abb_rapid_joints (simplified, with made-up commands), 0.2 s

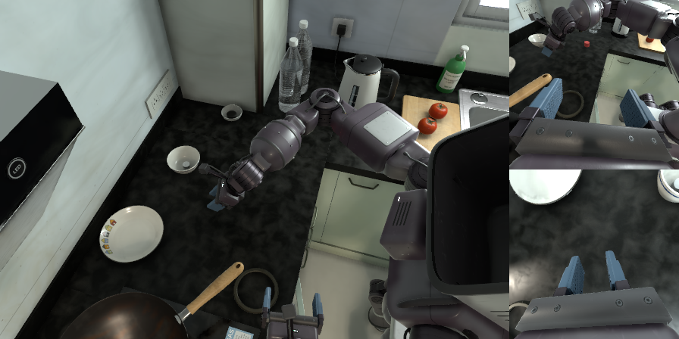R joints 128 67 -77 106 58 -67 -116, 850 -102 100, 59 15 -79, 22 -98 -2, 37. L joints 30 89 40 142 -49 39 -33, 549 182 263, 20 -93 -30, -98 -19 -7, 94. Torso joints 18. Camera 538 435 1050, 19 -57 -80, -96 -29 -2
T_ROB_R: MoveAbsJ [127.9,66.6,-76.5,105.8,57.6,-66.7,-116.2], v10, fine, tool0;
T_ROB_R: g_MoveTo 37.5;
T_ROB_L: MoveAbsJ [30.0,89.1,39.8,141.8,-49.2,38.8,-32.5], v10, fine, tool0;
T_ROB_L: g_MoveTo 94.0;
Set_torso [17.6];

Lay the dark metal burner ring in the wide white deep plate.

T_ROB_R: MoveAbsJ [126.9,65.2,-76.3,113.3,53.0,-67.7,-111.9], v300, fine, tool0;
